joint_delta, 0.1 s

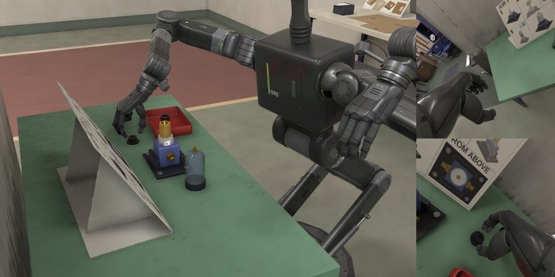R joints 122 59 -118 119 -120 64 -104, 517 -258 38, 0 0 -100, 99 -12 0, 37, tips 15 20 124, 24 72 125, 7 73 125, -10 40 66, -21 40 59. L joints 18 81 44 115 89 -108 19, 350 457 242, 0 0 -100, -100 0 0, 52, tips 15 -13 124, 21 -80 125, 4 -80 125, -12 -81 122, -28 -83 109. Torso joints 184. Base. Camera 1032 918 652, -51 -73 -45, -82 57 0

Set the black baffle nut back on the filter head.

R492498479502476483519483t500511500i500495500m500494500r500500500l500500500 L500500500500501500500501t501500500i500500500m500500500r500501500
